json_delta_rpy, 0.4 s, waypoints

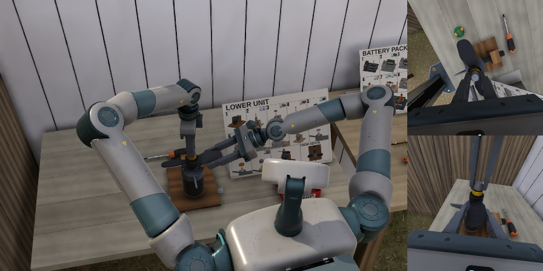R 558 62 1035, 12 90 -42, 99 -13 0, 54. L 566 126 1091, 0 0 -100, 95 -32 0, 28. Camera -557 356 2287, 69 -17 -70, -27 -96 -3

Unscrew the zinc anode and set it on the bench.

{"right": {"position": {"x": 0.0, "y": -0.3, "z": 0.0}}, "left": {"position": {"x": -0.3, "y": -0.4, "z": -1.3}, "rotation": {"roll": 0.1, "pitch": 0.1, "yaw": 31.9}, "grip": 0.00}}
